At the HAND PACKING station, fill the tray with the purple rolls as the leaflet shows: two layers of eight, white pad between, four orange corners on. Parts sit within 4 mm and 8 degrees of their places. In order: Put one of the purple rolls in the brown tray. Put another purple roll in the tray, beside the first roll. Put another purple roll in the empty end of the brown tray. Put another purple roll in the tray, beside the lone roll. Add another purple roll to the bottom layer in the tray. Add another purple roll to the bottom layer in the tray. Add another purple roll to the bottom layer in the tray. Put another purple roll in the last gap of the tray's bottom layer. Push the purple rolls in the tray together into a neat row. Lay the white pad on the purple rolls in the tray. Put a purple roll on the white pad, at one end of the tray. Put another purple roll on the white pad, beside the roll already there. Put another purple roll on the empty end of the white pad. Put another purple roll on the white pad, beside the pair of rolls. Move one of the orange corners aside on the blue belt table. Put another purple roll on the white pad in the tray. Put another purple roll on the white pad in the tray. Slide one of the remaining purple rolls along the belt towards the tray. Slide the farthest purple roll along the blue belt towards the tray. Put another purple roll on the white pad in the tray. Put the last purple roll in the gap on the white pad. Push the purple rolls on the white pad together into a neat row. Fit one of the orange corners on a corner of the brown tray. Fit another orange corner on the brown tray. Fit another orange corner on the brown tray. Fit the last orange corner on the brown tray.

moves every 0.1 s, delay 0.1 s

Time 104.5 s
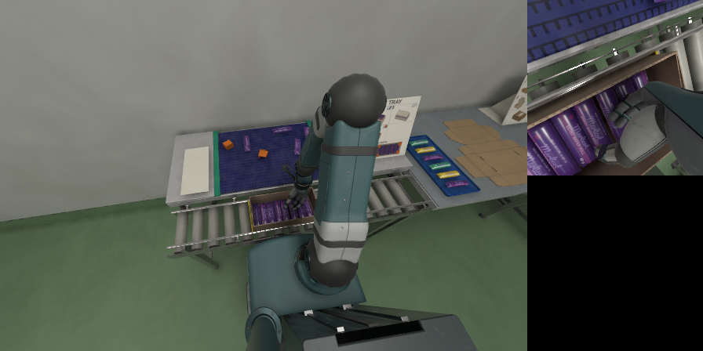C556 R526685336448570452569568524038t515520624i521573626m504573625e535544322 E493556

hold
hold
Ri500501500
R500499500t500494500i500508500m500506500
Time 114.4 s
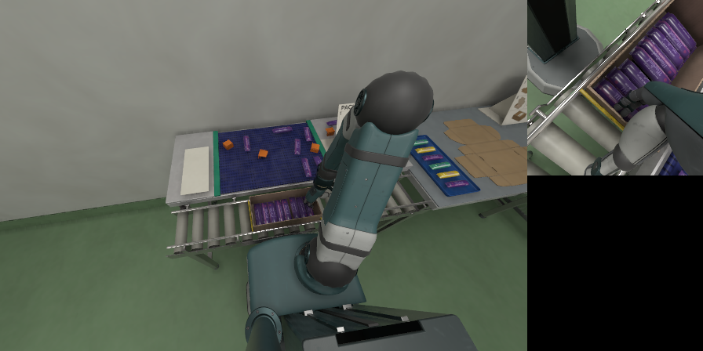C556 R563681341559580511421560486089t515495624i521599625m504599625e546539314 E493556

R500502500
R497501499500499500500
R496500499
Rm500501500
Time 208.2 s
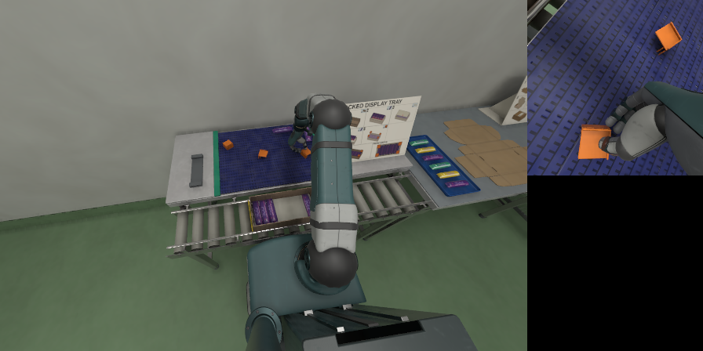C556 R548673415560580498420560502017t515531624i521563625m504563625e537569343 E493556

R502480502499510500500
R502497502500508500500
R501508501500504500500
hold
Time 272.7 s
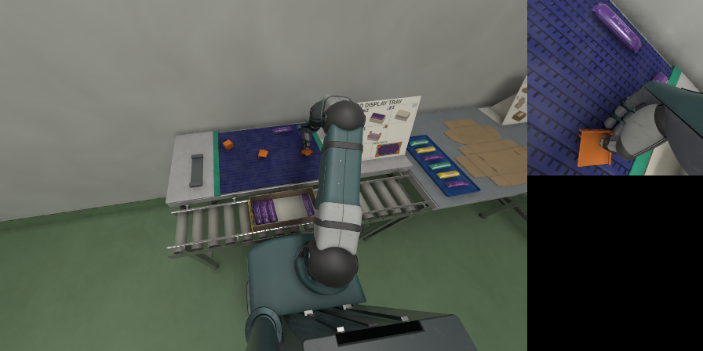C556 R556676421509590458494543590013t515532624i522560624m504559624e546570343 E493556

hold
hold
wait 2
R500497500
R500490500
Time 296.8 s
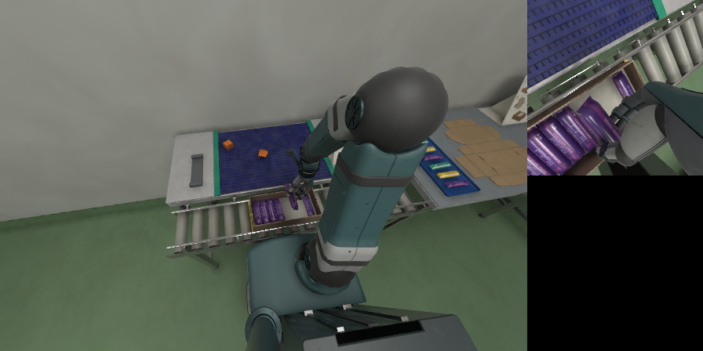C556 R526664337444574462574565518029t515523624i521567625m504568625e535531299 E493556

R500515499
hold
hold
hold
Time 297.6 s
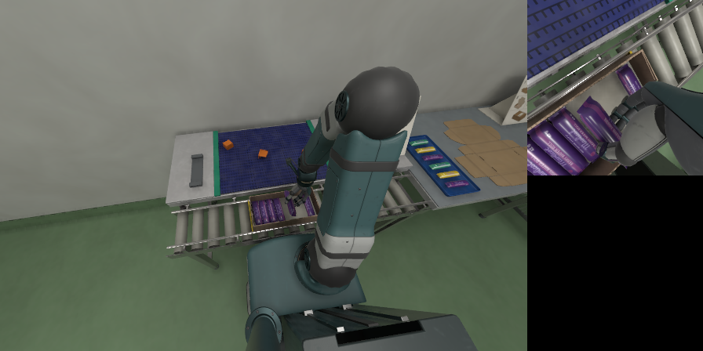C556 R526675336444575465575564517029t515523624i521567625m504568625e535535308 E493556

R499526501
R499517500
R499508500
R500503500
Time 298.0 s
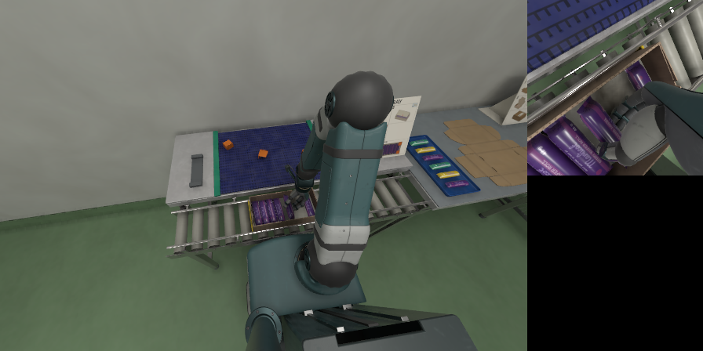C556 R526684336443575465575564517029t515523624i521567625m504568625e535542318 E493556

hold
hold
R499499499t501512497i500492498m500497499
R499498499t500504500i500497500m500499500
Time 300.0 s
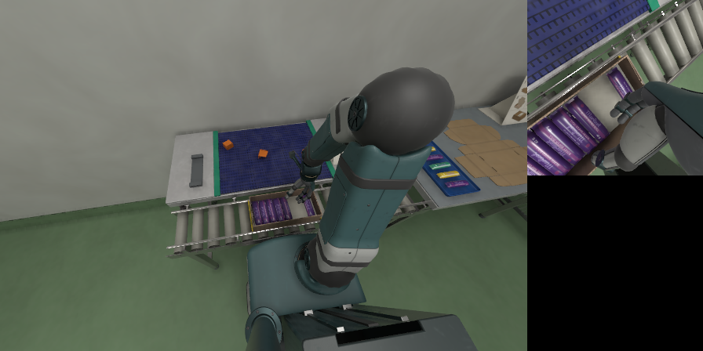C556 R527663337443575467575564515057t515511624i521583626m504583625e535531298 E493556

hold
R500496500e500496500
R500489500e500489500
R500482500e500482500
R500476500e500478497
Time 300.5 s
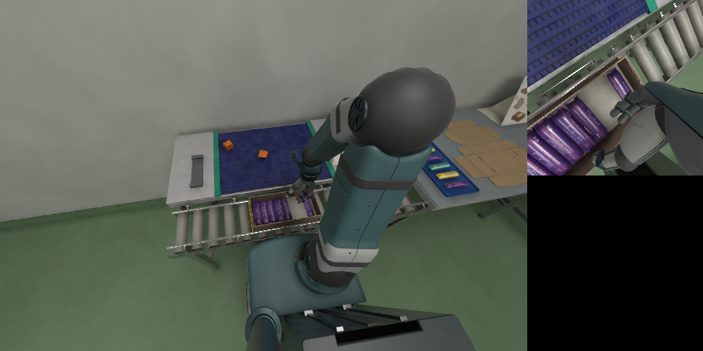C556 R527663337443575467575564515057t515511624i521583626m504583625e535531297 E493556

R500473500e500477494
R500477499e500479497
R500481500e500480501
R500481500e500480501
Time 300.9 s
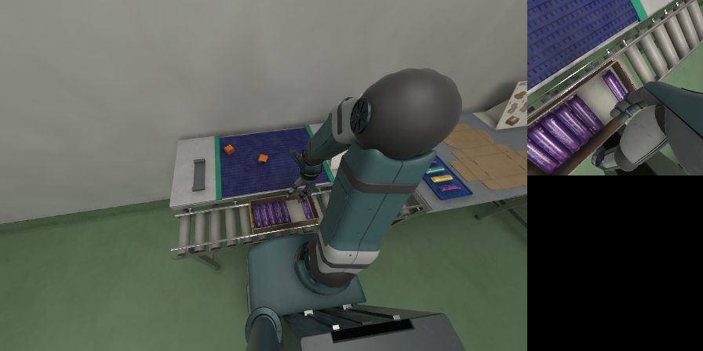C556 R527661337443575467575564515057t515511624i521583626m504583625e535530296 E493556

R500480500e500480500
R500480500e500480501
R500480500e500480501
R501483500e500481503
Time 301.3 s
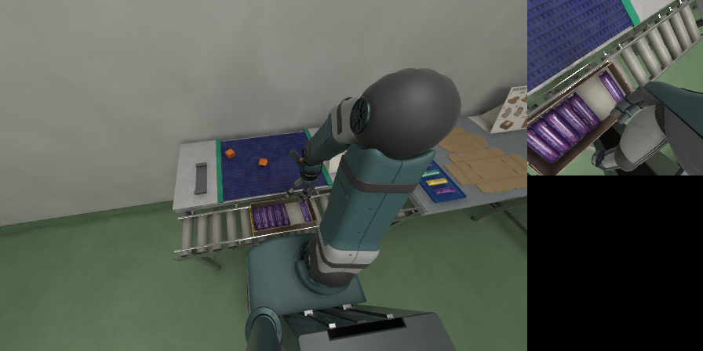C556 R527662337443575467575564515057t515511624i521583626m504583625e535530296 E493556

R501489500e500484507
R500495500
hold
hold
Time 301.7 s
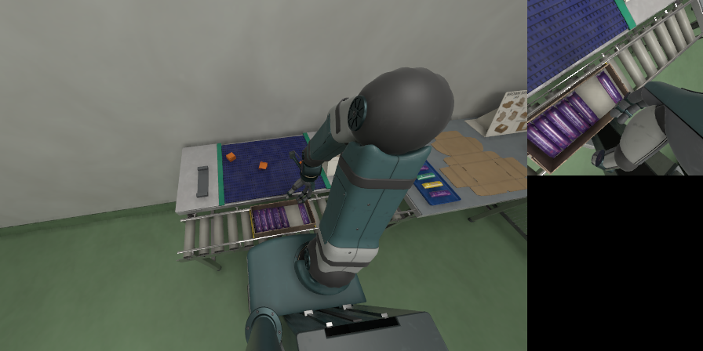C556 R527664337443575467575564515057t515511624i521583626m504583625e535531298 E493556

hold
hold
B500500498
B500500494
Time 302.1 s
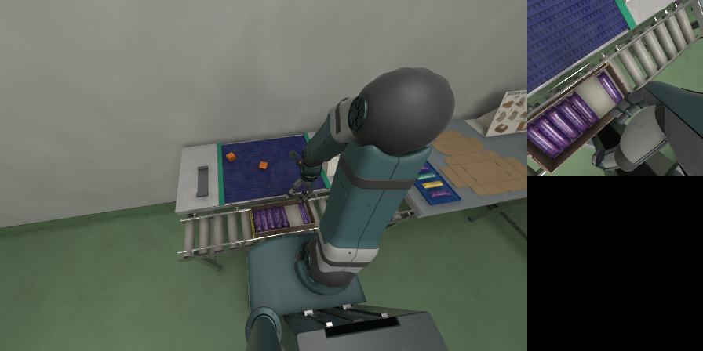C556 R527663337443575467575564515057t515511624i521583626m504583625e535531298 E493556

R500500500 B500500487
B500500479
B500500472
B500500464
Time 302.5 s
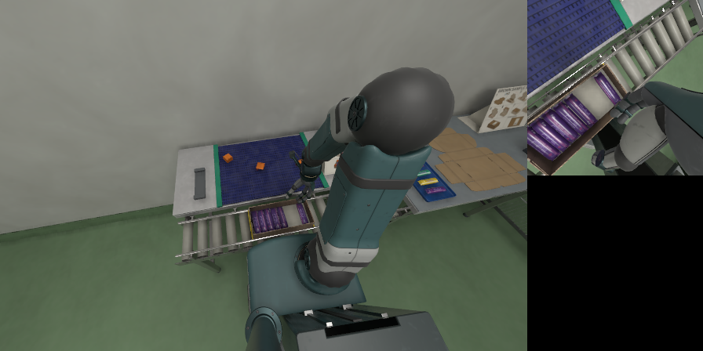C556 R527663337443575467575564515057t515511624i521583626m504583625e535531298 E493556

B500500457
R501500500 B500500450
B500500444
B500500439
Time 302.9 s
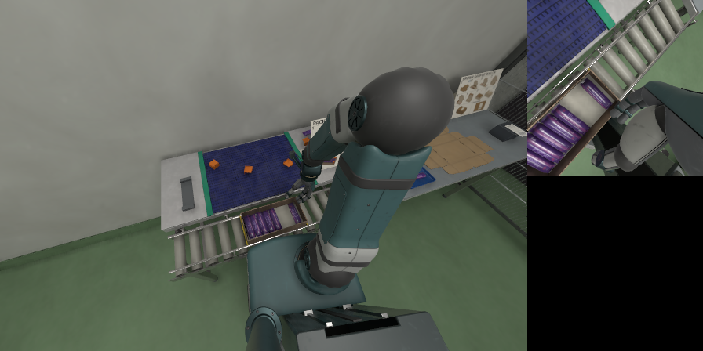C556 R527663337443575467575564515057t515511624i521583626m504583625e536531298 E493556

B500500434
B500500429
B500500425
B500500422
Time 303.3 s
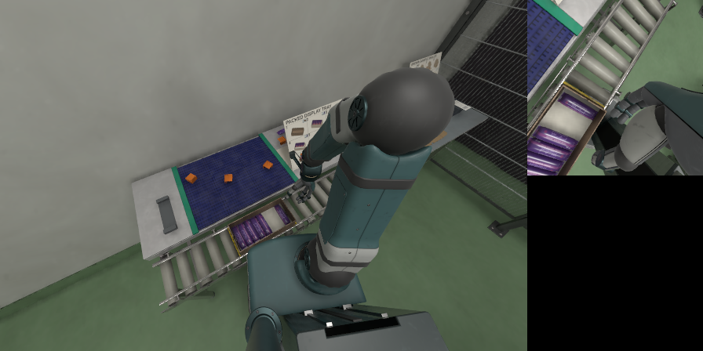C556 R528663337443575467575564515057t515511624i521583626m504583625e536531298 E493556

B500500420
B500500419
B500500418
B500500417
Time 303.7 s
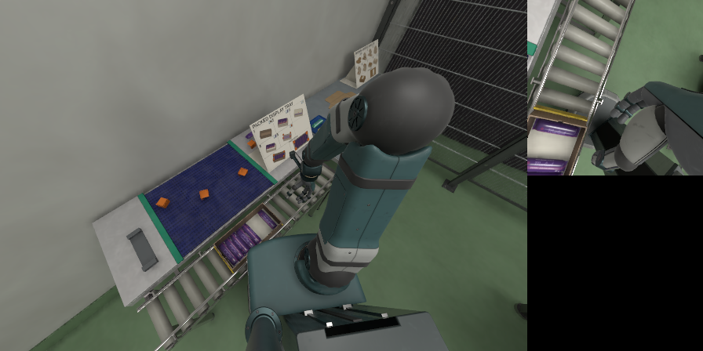C556 R528663337443575467575564515057t515511624i521583626m504583625e536531298 E493556

B500500418
B500500419
B500500422
B500500424
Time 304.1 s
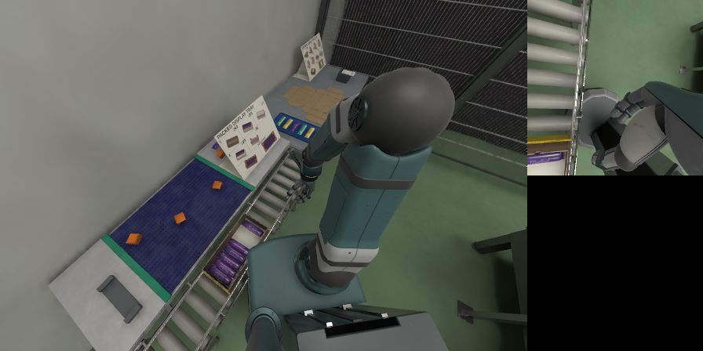C556 R528663337443575467575564515057t515511624i521583626m504583625e536531298 E493556

B500500428
B500500433
B500500438
B500500443
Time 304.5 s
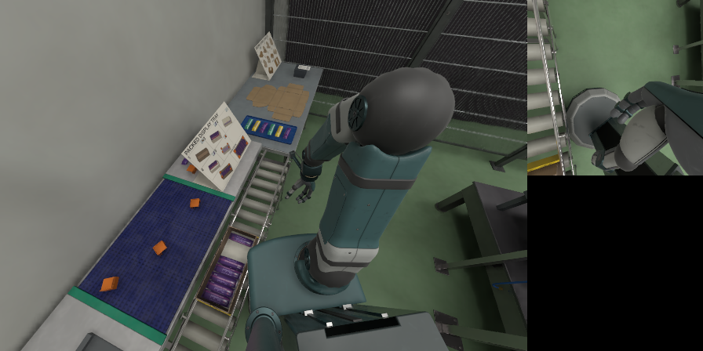C556 R528663337443575467575564515057t515511624i521583626m504583625e535531298 E493556

B500500449
B500500457
B500500463
B500500470
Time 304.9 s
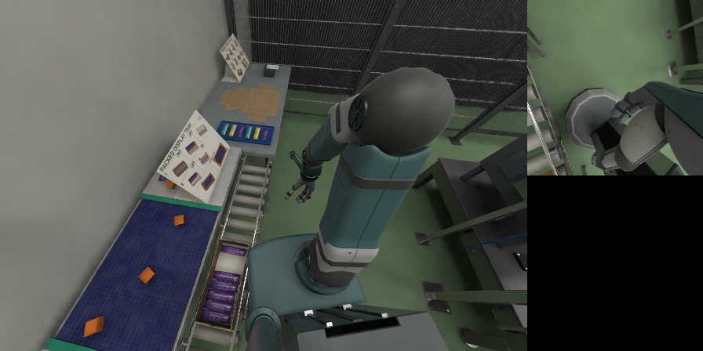C556 R528663337443575467575564515057t515511624i521583626m504583625e535531298 E493556

B500500478
B500500486
R499500500 B500500494
B506500499
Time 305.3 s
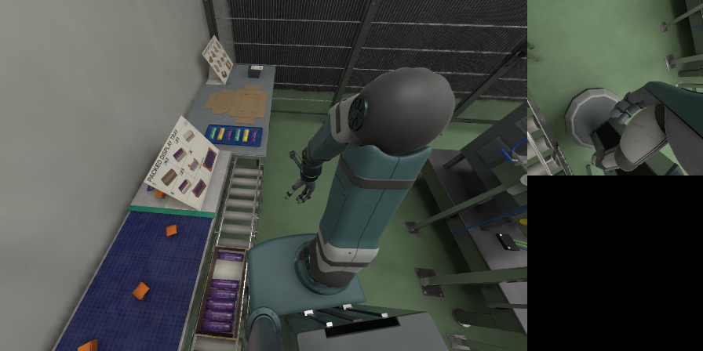C556 R527663337443575467575564515057t515511624i521583626m504583625e535531298 E493556

B519500500
B533500500
B545500500
B553500500
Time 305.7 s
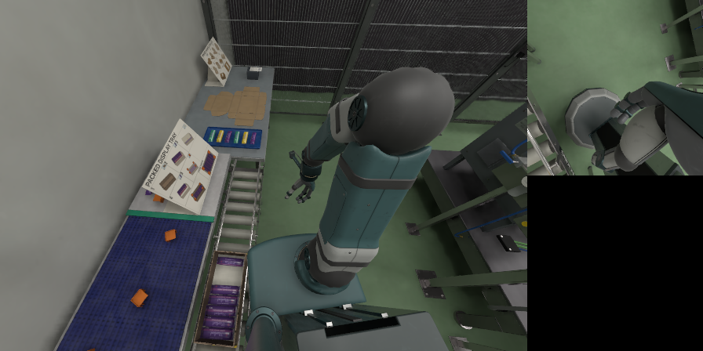C556 R527663337443575467575564515057t515511624i521583626m504583625e535531299 E493556

B557500500
B556500500
B550500500
B541500499
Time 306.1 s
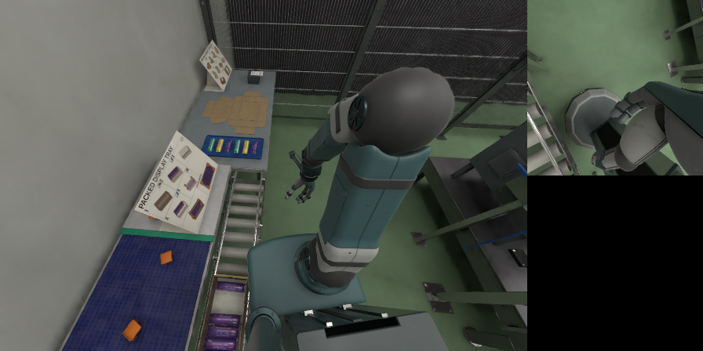C556 R527663337443575467575564515057t515511624i521583626m504583625e535531297 E493556

B528500499
B514500500
hold
hold
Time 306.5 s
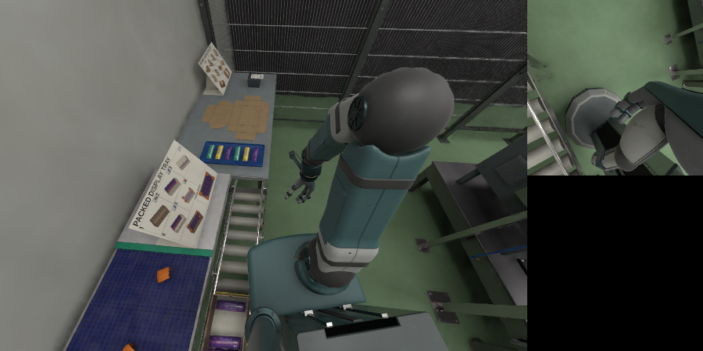C556 R527664336443575467575564515057t515511624i521583626m504583625e536531297 E493556

R500499499
hold
hold
hold
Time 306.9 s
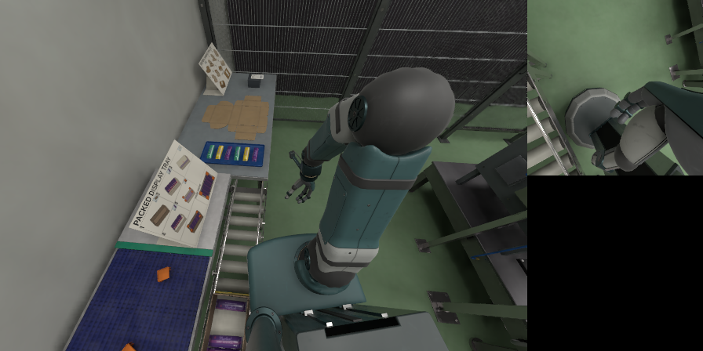C556 R527663336443575467575564515057t515511624i521583626m504583625e535531297 E493556

hold
B501500503
B503500510
B505500518
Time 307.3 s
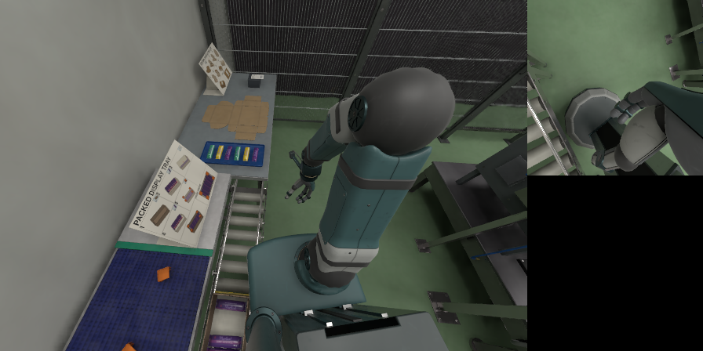C556 R527663337443575467575564515057t515511624i521583626m504583625e535531298 E493556

B507500526
B510500534
R499500500 B513500542
B514501549
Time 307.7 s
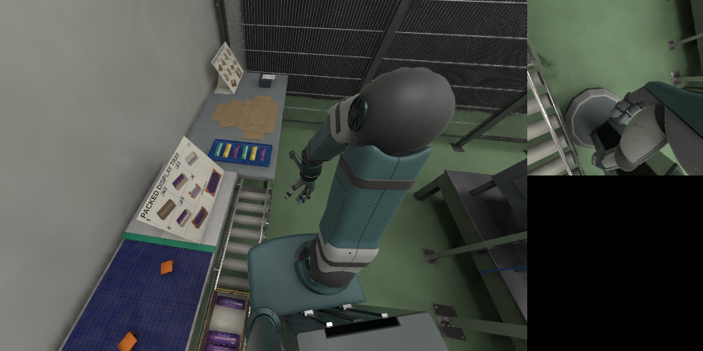C556 R527663337443575467575564515057t515511624i521583626m504583625e535531298 E493556

B516501556
B517501560
B519501566
B521501570
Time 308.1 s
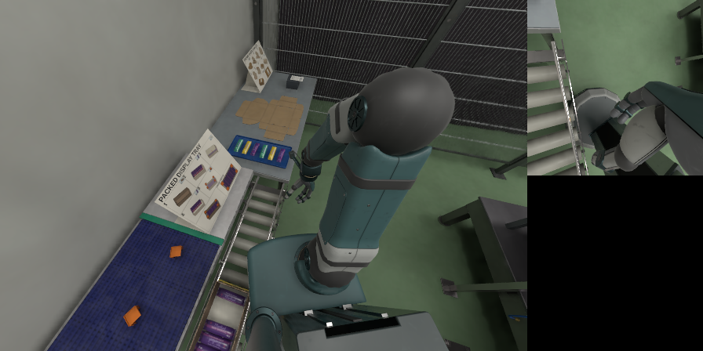C556 R527663337443575467575564515057t515511624i521583626m504583625e535531298 E493556

B522502575
B522502578
B523502579
B524502580
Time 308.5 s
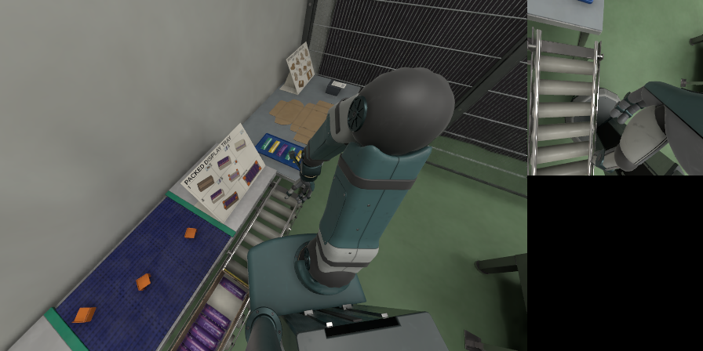C556 R527663336443575467575564515057t515511624i521583626m504583625e535531297 E493556

B524502582
B524502581
B524502581
B523502578
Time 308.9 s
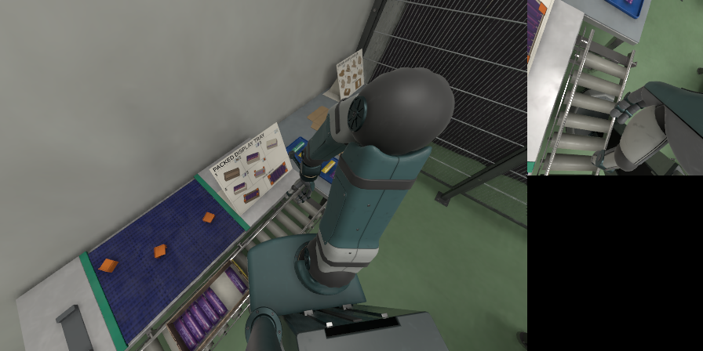C556 R527663337443575467575564515057t515511624i521583626m504583625e535531297 E493556

R500500500 B522502575
B521502572
B520502568
B518502564
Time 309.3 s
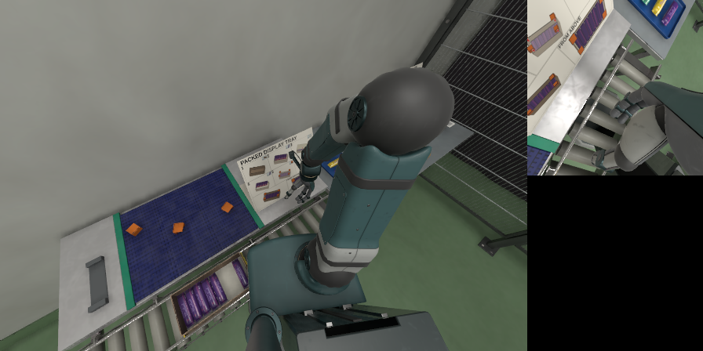C556 R527663336443575467575564515057t515511624i521583626m504583625e535531297 E493556

B517501557
B515501552
B513501546
B511501539
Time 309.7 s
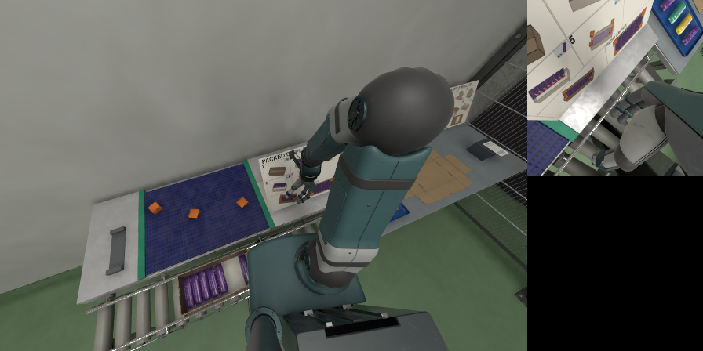C556 R527663336443575467575564515057t515511624i521583626m504583625e535531297 E493556

B509501532
R501500500 B507501524
B504501516
R501500500 B502501508
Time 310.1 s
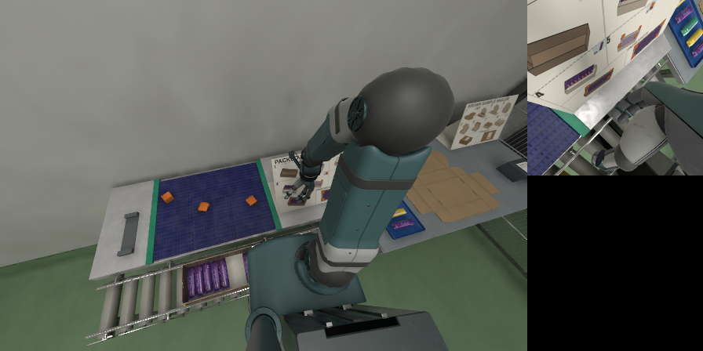C556 R527663336443575467575564515057t515511624i521583626m504583625e535531297 E493556

hold
hold
R487495503502490501500 B500500500
R471489505503480502500
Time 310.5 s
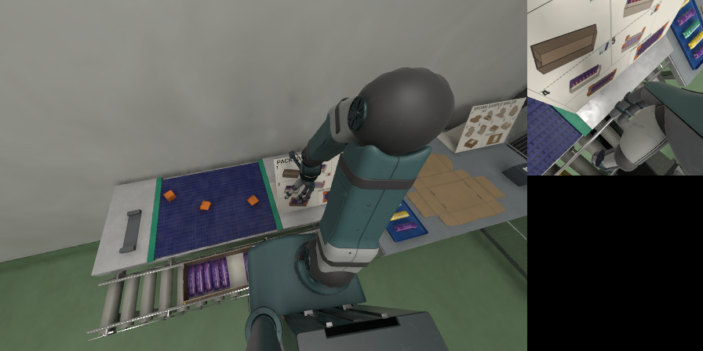C556 R527663337443575467575564515057t515511624i521583626m504583625e535531298 E493556

R456484509505470502500
R447481513506462503500
R443480518506460504500
R444483524505462503500
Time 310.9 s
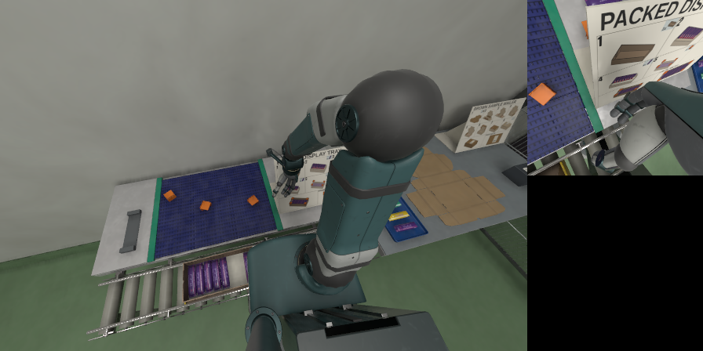C556 R509657340458576451559564549057t515511624i521583626m504583625e529530294 E493556

R451490535504467503500
R462500546503474502500
R483513554500487501500
R505523555497500499500
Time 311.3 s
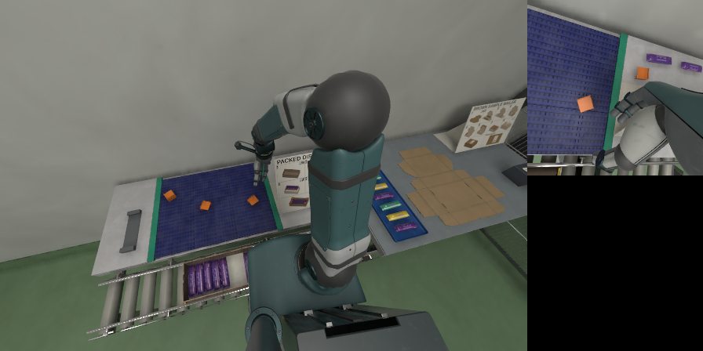C556 R489653354483578440525562574057t515511624i521583626m504583625e520534303 E493556

R521530553496509499500
R530533550495513498500
R534533547495515498500
R535534545496517498500
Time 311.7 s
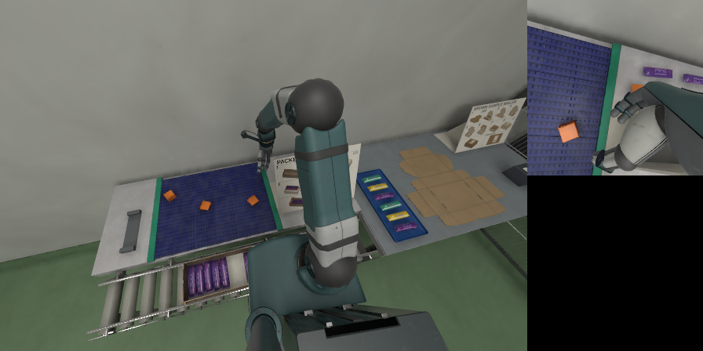C556 R495664377480574436532567567057t515511624i521583626m504583625e519548325 E493556

R537534543498520498500
R539534538499523498500
R543533528502530497500
R544531518505536497500
